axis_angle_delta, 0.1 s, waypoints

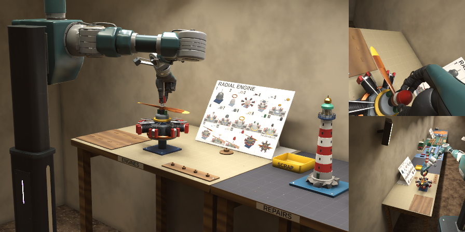R 464 -202 1023, 1 1 -100, 95 32 1, 23, tips 14 29 124, 24 66 125, 6 66 125, -10 43 56, -22 42 51. Base. Camera -1374 -1299 1433, 85 48 -22, 49 -87 0

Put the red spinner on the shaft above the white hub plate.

position: 0.1 0.2 0.4; gripper: 0.8; thumb: 0.1 1.5 -0.4; index: -0.1 -0.7 -0.3; middle: 0.0 -0.7 -0.3; ring: 0.0 0.0 0.0; little: 0.1 -0.1 0.1
base: 0.0 0.0 0.0
